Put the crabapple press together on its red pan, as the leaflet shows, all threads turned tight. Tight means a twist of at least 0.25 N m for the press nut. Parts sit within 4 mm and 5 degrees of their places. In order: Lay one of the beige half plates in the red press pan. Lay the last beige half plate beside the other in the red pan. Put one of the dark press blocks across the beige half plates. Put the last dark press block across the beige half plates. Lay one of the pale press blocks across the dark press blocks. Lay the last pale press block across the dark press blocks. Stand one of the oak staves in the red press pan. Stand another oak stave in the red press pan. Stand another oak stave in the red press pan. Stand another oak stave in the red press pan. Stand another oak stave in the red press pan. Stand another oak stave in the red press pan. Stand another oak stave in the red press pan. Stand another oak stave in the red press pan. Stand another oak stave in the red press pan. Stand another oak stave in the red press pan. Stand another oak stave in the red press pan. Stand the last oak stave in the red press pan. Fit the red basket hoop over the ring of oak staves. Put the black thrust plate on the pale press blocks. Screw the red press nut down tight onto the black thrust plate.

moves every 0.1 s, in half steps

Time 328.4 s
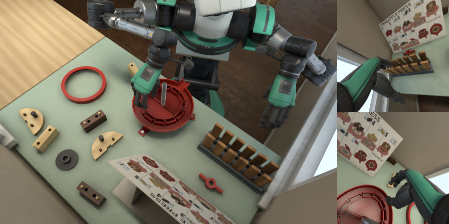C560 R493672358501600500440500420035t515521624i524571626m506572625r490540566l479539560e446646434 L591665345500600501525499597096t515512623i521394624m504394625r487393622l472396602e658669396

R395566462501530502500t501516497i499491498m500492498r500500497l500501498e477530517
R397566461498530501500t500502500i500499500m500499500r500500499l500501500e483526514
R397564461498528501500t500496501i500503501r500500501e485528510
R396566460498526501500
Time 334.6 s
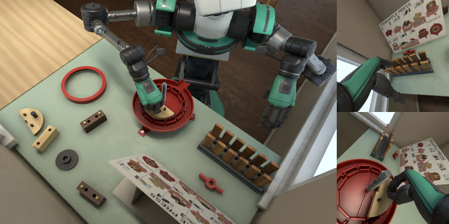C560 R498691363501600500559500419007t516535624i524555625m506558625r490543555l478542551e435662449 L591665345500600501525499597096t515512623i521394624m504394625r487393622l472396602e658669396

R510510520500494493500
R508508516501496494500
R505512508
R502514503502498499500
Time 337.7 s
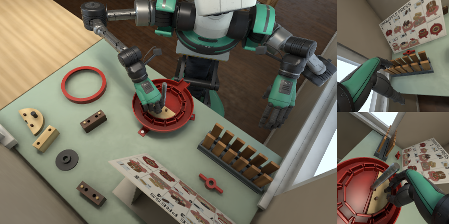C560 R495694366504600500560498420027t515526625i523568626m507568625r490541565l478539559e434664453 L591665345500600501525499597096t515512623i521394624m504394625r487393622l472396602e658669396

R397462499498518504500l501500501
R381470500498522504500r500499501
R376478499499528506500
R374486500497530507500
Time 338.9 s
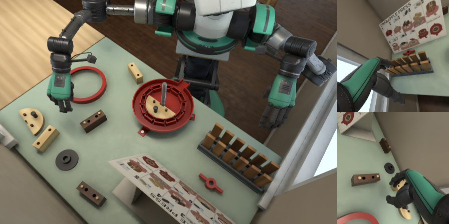C560 R414694365489599500493499400032t515524624i523570626m507571625r490540566l479539559e431668470 L591665345500600501525499597096t515512623i521394624m504394625r487393622l472396602e658669396

R376522496501532509500e499494479
R375522494500530507500e502492473
R378520495500526507500e502490463
R382524494502524506500
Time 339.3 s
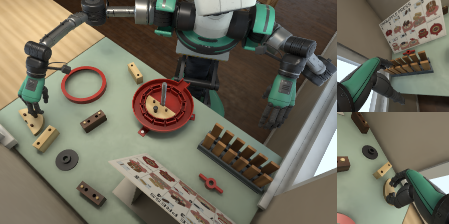C560 R386699365486599504472500404032t515524624i523570626m507571625r490540566l479539559e431666464 L591665345500600501525499597096t515512623i521394624m504394625r487393622l472396602e658669396

R407522495502516506500
R447524496500508504500
R477518498
R492510498
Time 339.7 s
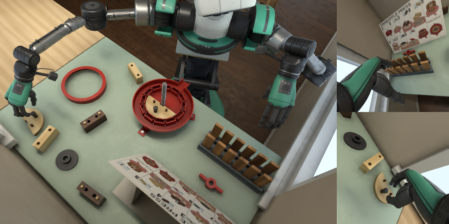C560 R375704365484599505467500406032t515524624i523570626m507571625r490540566l479539559e432666457 L591665345500600501525499597096t515512623i521394624m504394625r487393622l472396602e657669395

R498504497
R501502497
hold
hold
hold
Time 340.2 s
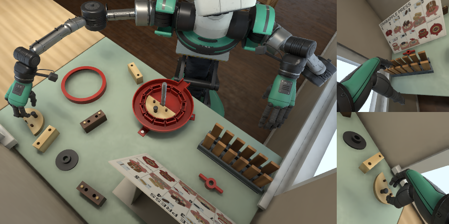C560 R375704364484599505467499406032t515524624i523570626m507571625r490540566l479539559e432666457 L591665345500600501525499597096t515512623i521394624m504394625r487393622l472396602e657669395

R502524499
R502546496501500502500
R501548497
R501536497t500503500i500496500m500497500
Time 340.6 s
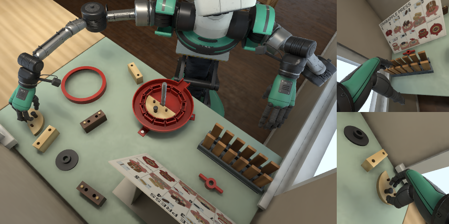C560 R376712364483598506467500406032t515524624i523570626m507571625r490540566l479539559e432668457 L591665345500600501525499597096t515512623i521394624m504394625r487393622l472396602e657669395

R500518500t500506500i500494500m500495500
R501504502i500494500m500495500
Rt500505500i500494500m500495500
Rt500504500i500494500m500495500
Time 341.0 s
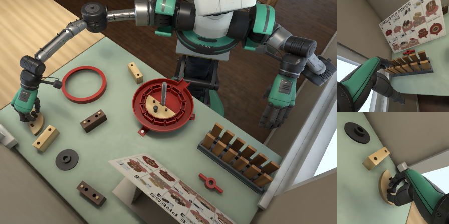C560 R376714364483598506467500406019t515530624i523563626m507565625r490540566l479539559e432669457 L591665345500600501525499597096t515512623i521394624m504394625r487393622l472396602e657669395

Rt500504500i500494500m500495500
Rt500505500i500493500m500495500
Rt500505500i500493500m500495500
Rt500500499i500498499m500495500
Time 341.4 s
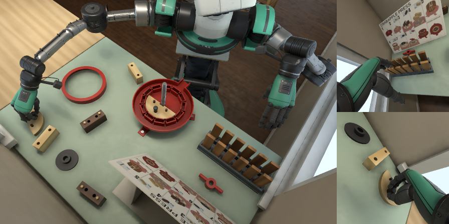C560 R376714364483598506467500406010t515533625i524556627m507559626r490540566l479539559e432669457 L591665345500600501525499597096t515512623i521394624m504394625r487393622l472396602e657669395

Rt500505498i499496498m500498499
Rt501512496i499495497m499497497r500500498l500500498
Rt502516496i499494498m499496497r500500497
R500496500t502512497i499495499r500500497l500500497
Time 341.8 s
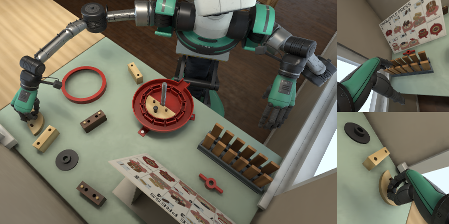C560 R376714364483598506467500406008t515534624i524555625m506559625r490540564l479539558e432669457 L591665345500600501525499597096t515512623i521394624m504394625r487393622l472396602e657669395

R500478500r500500497
R507454500t501510497i498494498r500500497l501501498
R538430500500498500500r500500497l501501498
R570416498498498501500
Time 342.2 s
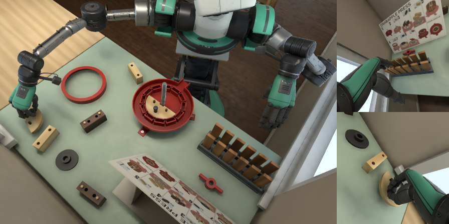C560 R379706363483598505467500405007t515535624i524555626m506559625r490540561l479540555e432667459 L590665345500600501525499597096t515512623i521394624m504394625r487393622l472396602e657669395

R592410499498498501500t502512496i499494497m500493497r500500497l500500498
R600412498499498503500t502513496i499493497l500500498
R602414497501498502500t502514495r500501498l500500498
R600414498500498500500m500492497l500501498e500480500
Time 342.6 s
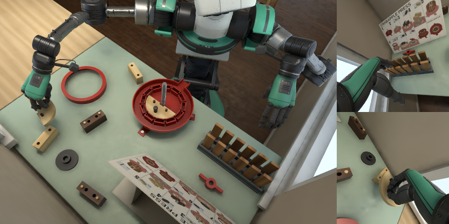C560 R399687363481598504469498405007t515535624i524554625m506559625r491540558l479540553e431665463 L591665345500600501525499597096t515512623i521394624m504394625r487393622l472396602e657669395

R602414497500496500500r499501499e502476489
R602414497500496500500t501513496m500492496r499501499e509474480
R604416495500496500500e510470475
R602416497501496502500
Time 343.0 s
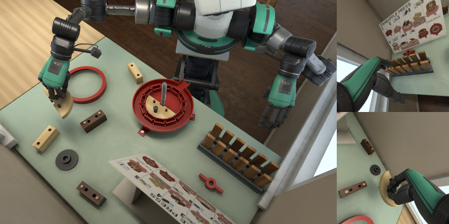C560 R421669362481598503471497404007t515535624i524554625m507559625r490541557l478541551e433659460 L591665345500600501525499597096t515512623i521394624m504394625r487393622l472396602e657669396

R606418499501496502500r500502499
R609422504500496500500
R615434512
R616446518500496500500e519462471
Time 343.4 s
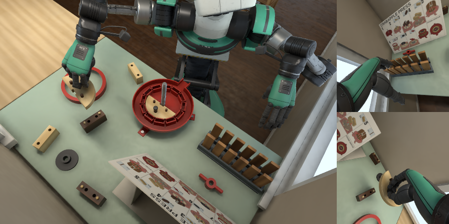C560 R445653363480598502474497404007t515535624i524554625m507559625r490543556l478541551e436652452 L591665345500600501525499597096t515512623i521394624m504394625r487393622l472396602e657669395

R620460525e518466477
R623472533502496499500e518470477
R623486540502496499500e520472475
R622496543502496499500e520470480
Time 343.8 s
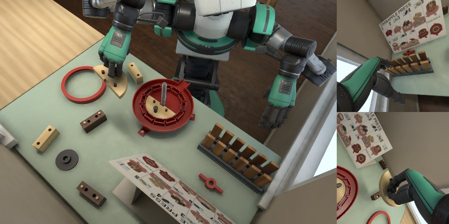C560 R471646369480598502477497403007t515535624i524554625m507559625r490543556l478541551e440645447 L591665345500600501525499597096t515512623i521394624m504394625r487393622l472396602e657669395

R622502546502496499500
R623504547501496497500
R622512546501496497500e534458478
R616522545e538454481
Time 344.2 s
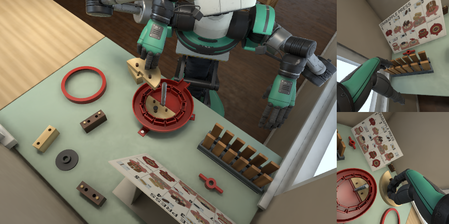C560 R498648379480598501480497402007t515535624i524554625m507559625r490543556l478541551e446638442 L591665345500600501525499597096t515512623i521394624m504394625r487393622l472396602e657670395

R602550541503498498500e530472476
R584580534502496496500
R552608522502496496500
R524622511502496496500
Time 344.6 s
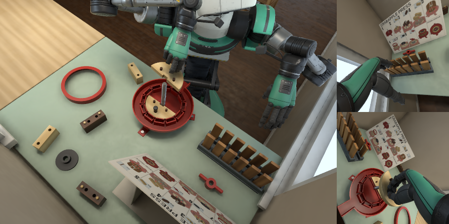C560 R516664387481598502482498402007t515535624i524554625m507559625r490543556l478541551e450636436 L591665345500600501525499597096t515512623i521394624m504394625r487393622l472396602e657669395

R508624505e484540489
R504616502e483536492
R503584505501498497500
R502550503t502513496m499491496
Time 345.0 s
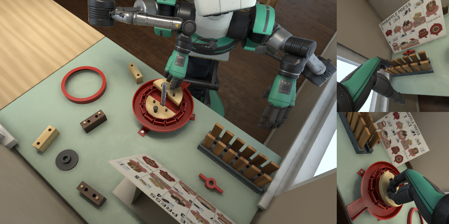C560 R518688387482598502483499401006t515535624i524554625m507559625r490543556l478541551e447644434 L591665345500600501525499597096t515512623i521394624m504394625r487393622l472396602e657670395

R501524502500500500500
R501510502
R500502500
hold
